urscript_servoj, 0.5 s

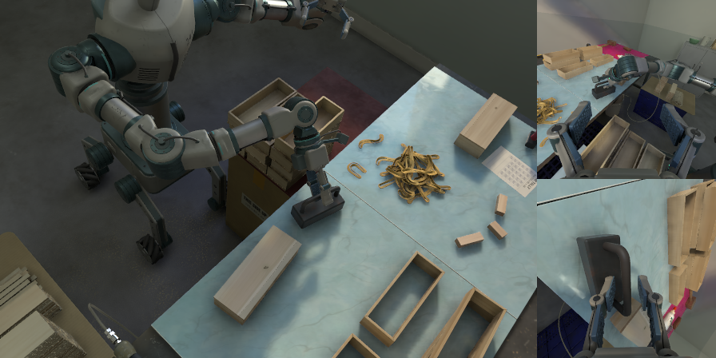R joints 113 1 -80 73 -135 93 -10, 716 52 797, 65 -14 -75, 73 -17 66, 34. L joints 47 62 30 126 -63 74 0, 443 288 1009, 53 -81 -23, -81 -57 14, 96. Torso joints 90. Camera 1026 -552 1809, -35 44 -83, 68 73 9
servoj([1.9644, 0.0149, -1.3984, 1.2738, -2.3481, 1.6249, -0.1761]) # right
rq_move(165) # right
servoj([0.8198, 1.0825, 0.5188, 2.2037, -1.0984, 1.2867, 0.0002]) # left
rq_move(0) # left
set_torso([0.090])

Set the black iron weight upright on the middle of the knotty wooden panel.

servoj([1.9635, 0.0178, -1.4007, 1.2823, -2.3545, 1.6216, -0.1701]) # right
rq_move(255) # right
